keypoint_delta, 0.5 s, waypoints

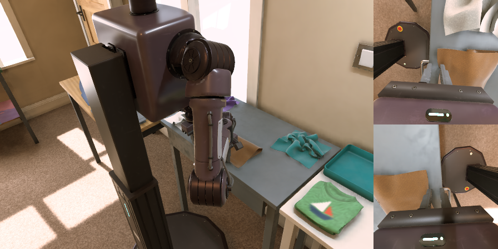R 79 793 806, 3 100 4, -79 5 -61, 20. L -32 792 948, 4 100 3, 79 -5 61, 20. Base. Camera 1613, -6 59 80, 100 10 0

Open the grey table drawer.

R486477489491502493491499493 L486477489492502493492499493 B500500500
